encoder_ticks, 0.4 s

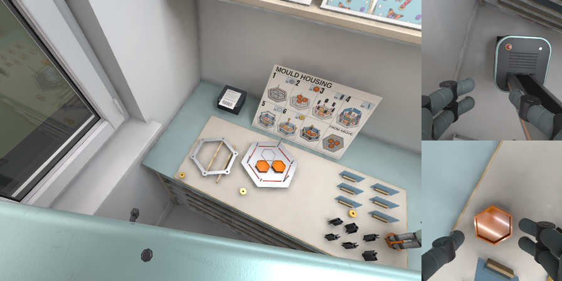R joints -19 58 67 68 -60 -129, 279 -640 58, 0 0 -100, -28 96 0, 61, tips 0 -40 145, 12 38 146, -12 38 146. L joints -55 1 136 1 -81 91, 131 239 107, 0 0 -100, 0 -100 0, 38, tips 0 28 146, 12 -27 147, -12 -27 147. Torso joints 930. Base. Camera 117 8 826, 51 8 -86, 15 -99 0
1828,2711,2810,2820,1365,579,61,0,-40,145,12,38,146,-12,38,146,1420,2063,3593,2055,1130,3083,38,0,28,146,12,-27,147,-12,-27,147,930,0,0,2048

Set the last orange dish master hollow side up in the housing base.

1885,2652,2742,2770,1364,540,62,0,-40,145,12,38,147,-12,38,147,1420,2063,3593,2055,1131,3083,38,0,28,146,12,-27,147,-12,-27,147,930,0,0,2048
